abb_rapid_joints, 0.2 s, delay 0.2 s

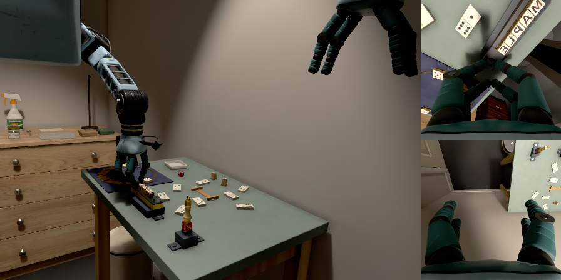R joints 102 70 -89 99 -84 102 120, 462 -359 382, 0 0 -100, 0 100 0, 112, tips 19 -66 131, 19 66 131, -19 66 131, -19 -66 131. L joints 70 47 -118 121 -127 64 -58, 298 155 57, 0 0 -100, -82 -57 0, 13, tips 19 14 131, 19 -15 131, -19 -7 128, -19 8 128. Torso joints 822. Base. Camera 7 -599 343, 58 79 -20, 81 -58 6
T_ROB_R: MoveAbsJ [102.3,69.6,-88.6,99.1,-83.7,102.0,120.2], vmax, fine, tool0;
T_ROB_R: g_MoveTo 111.7;
T_ROB_R: Set_thumb [18.6,-65.9,131.1];
T_ROB_R: Set_index [18.6,65.7,131.2];
T_ROB_R: Set_middle [-18.6,65.7,131.2];
T_ROB_R: Set_ring [-18.6,-65.7,131.2];
T_ROB_L: MoveAbsJ [70.3,46.9,-118.0,121.3,-127.1,63.5,-58.4], vmax, fine, tool0;
T_ROB_L: g_MoveTo 12.9;
T_ROB_L: Set_thumb [18.7,14.2,130.9];
T_ROB_L: Set_index [18.6,-14.9,130.9];
T_ROB_L: Set_middle [-18.6,-6.9,128.2];
T_ROB_L: Set_ring [-18.6,7.6,128.1];
Set_torso [821.7];
Set_base [0.0,0.0,0.0];

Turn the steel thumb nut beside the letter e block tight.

T_ROB_R: MoveAbsJ [102.4,69.6,-88.6,99.1,-83.6,102.1,120.2], vmax, fine, tool0;
T_ROB_L: MoveAbsJ [81.0,41.3,-127.8,118.0,-121.2,56.7,-124.3], vmax, fine, tool0;
T_ROB_L: g_MoveTo 0.0;
T_ROB_L: Set_thumb [18.7,11.4,130.0];
T_ROB_L: Set_index [18.6,-9.9,128.9];
T_ROB_L: Set_middle [-18.6,-10.5,129.1];
T_ROB_L: Set_ring [-18.6,11.6,129.1];
